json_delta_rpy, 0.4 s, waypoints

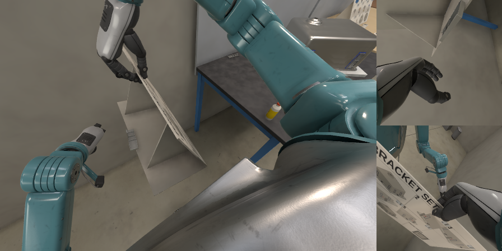R 444 -109 1106, 6 -28 -96, 7 96 -28, 0, tips 16 40 124, 21 52 125, 5 53 125. L 522 105 875, 51 30 -81, -66 74 -14, 46, tips 15 -16 125, 21 -77 125, 4 -77 125. Base. Head -35 55. Camera 147 -41 1301, 47 -33 -82, -57 -82 0

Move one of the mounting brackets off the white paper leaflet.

{"right": {"position": {"x": 0.5, "y": -0.4, "z": 0.6}, "rotation": {"roll": -0.1, "pitch": 0.1, "yaw": 0.0}, "thumb": {"thumb_x": 2.0, "thumb_y": 24.0, "thumb_z": -11.0}, "index": {"index_x": -1.8, "index_y": -16.9, "index_z": -8.0}, "middle": {"middle_x": -0.1, "middle_y": -8.1, "middle_z": -4.4}}, "left": {"position": {"x": 0.3, "y": -0.4, "z": -0.1}, "rotation": {"roll": -0.1, "pitch": 0.0, "yaw": -0.1}, "grip": 0.48, "thumb": {"thumb_x": 0.2, "thumb_y": 0.4, "thumb_z": 0.1}, "index": {"index_x": 0.0, "index_y": 0.2, "index_z": 0.2}, "middle": {"middle_x": 0.0, "middle_y": 0.4, "middle_z": 0.5}}, "base": {"forward": 84.7, "left": 20.7, "turn_left": -14.8}, "head": {"pan": 0.0, "tilt": -0.1}}
